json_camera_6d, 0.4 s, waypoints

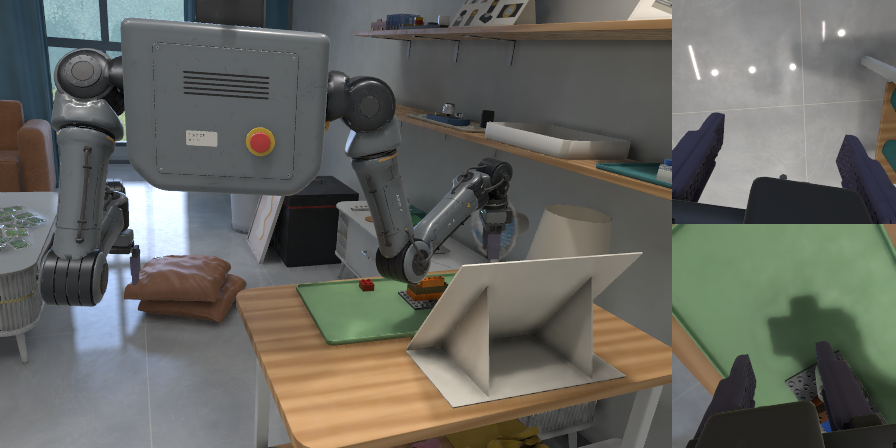R 408 67 1340, 8 92 38, -9 38 -92, 52. L -546 133 1250, -7 95 31, 99 4 12, 94. Base. Camera 591, 8 -95 -31
{"right": {"position": [0.408, 0.067, 1.340], "rotation": [0.993, -0.040, -0.109, -0.086, 0.381, -0.921], "gripper": 0.052}, "left": {"position": [-0.546, 0.133, 1.250], "rotation": [-0.102, -0.318, 0.943, 0.992, 0.038, 0.121], "gripper": 0.094}, "base": [0.000, 0.000, 0.000]}

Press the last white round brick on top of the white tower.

{"right": {"position": [0.414, 0.066, 1.342], "rotation": [0.994, -0.031, -0.107, -0.087, 0.379, -0.921], "gripper": 0.052}, "left": {"position": [-0.547, 0.133, 1.250], "rotation": [-0.102, -0.317, 0.943, 0.992, 0.039, 0.121], "gripper": 0.094}, "base": [0.000, 0.000, 0.000]}
